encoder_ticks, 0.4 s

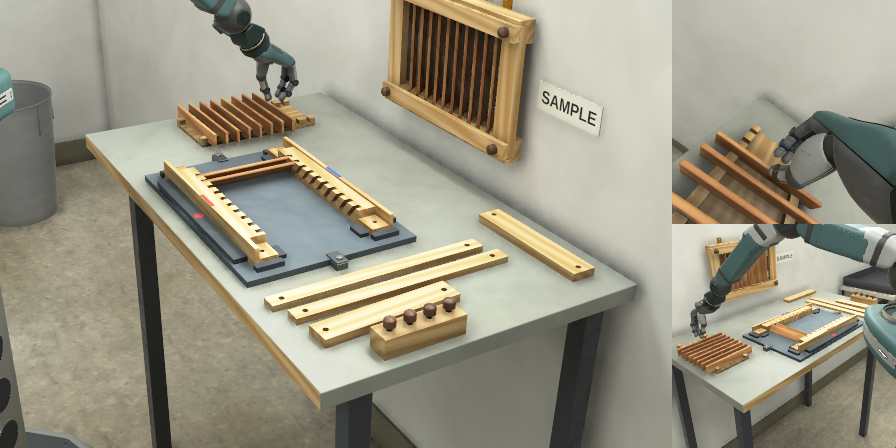R joints 36 65 68 9 14, 663 -407 50, 11 10 -99, 68 -74 0, 11, tips 15 34 124, 21 60 125, 4 61 125. Torso joints 748. Base. Camera -1264 -961 763, 87 18 -46, 22 -98 1
2456,2787,2826,2149,2212,11,15,34,124,21,60,125,4,61,125,748,0,0,2048

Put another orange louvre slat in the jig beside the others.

2455,2809,2817,2135,2213,11,14,34,124,21,60,125,4,61,125,748,0,0,2048
